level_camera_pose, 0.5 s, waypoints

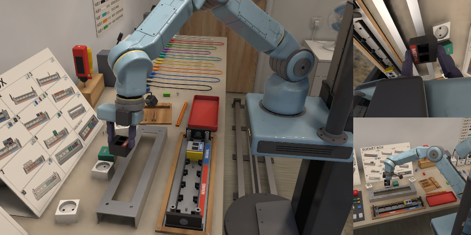R -112 431 628, -6 98 -17, -96 0 30, 44. Base. Camera 1405, 0 50 87, 100 -1 0
R472608407494598483404500530044 B500500500

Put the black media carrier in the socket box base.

R510603435496598483402500518034
